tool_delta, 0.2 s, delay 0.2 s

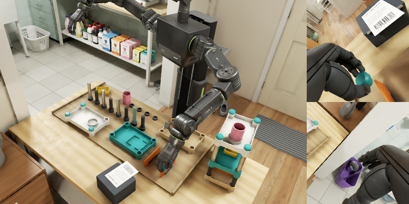R -394 616 1463, 0 100 0, -60 0 -80, 81, tips 13 -10 103, 18 89 104, 3 90 105, -11 90 102, -24 88 86. L 91 861 697, 0 100 -1, 64 1 77, 21, tips 13 -21 104, 20 -55 105, 5 -54 106, -8 -35 48, -18 -35 43. Base. Camera 1796, 3 61 80, 100 -6 0

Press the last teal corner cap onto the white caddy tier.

R500500500500500500500 L606518479499501513485t501488497i499504499m500506497r500500500l500500500 B500500500
